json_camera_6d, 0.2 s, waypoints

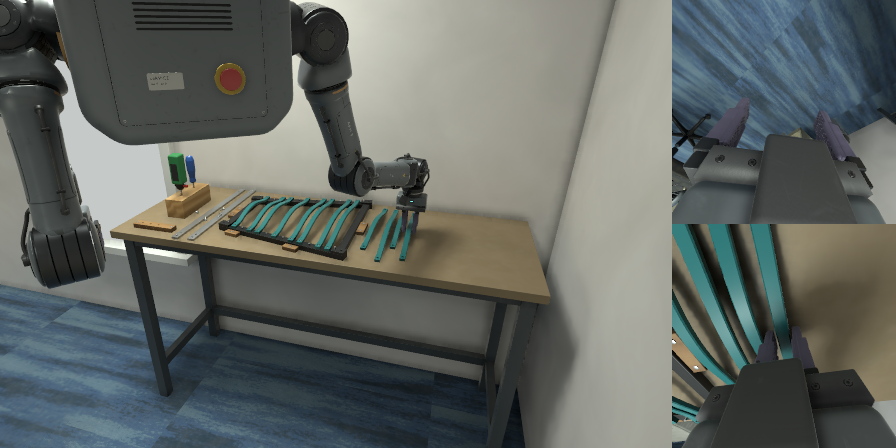R 247 14 1417, 0 90 43, 96 12 -25, 24. L -624 81 1018, 0 91 42, 93 -16 34, 94. Base. Camera 641, 0 -91 -42
{"right": {"position": [0.247, 0.014, 1.417], "rotation": [0.277, -0.411, 0.868, 0.961, 0.121, -0.250], "gripper": 0.024}, "left": {"position": [-0.624, 0.081, 1.018], "rotation": [-0.378, -0.395, 0.837, 0.926, -0.157, 0.344], "gripper": 0.094}, "base": [0.000, 0.000, 0.000]}

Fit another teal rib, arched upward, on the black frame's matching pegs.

{"right": {"position": [0.247, 0.014, 1.417], "rotation": [0.272, -0.407, 0.872, 0.962, 0.118, -0.245], "gripper": 0.000}, "left": {"position": [-0.624, 0.081, 1.018], "rotation": [-0.378, -0.395, 0.837, 0.926, -0.157, 0.344], "gripper": 0.094}, "base": [0.000, 0.000, 0.000]}
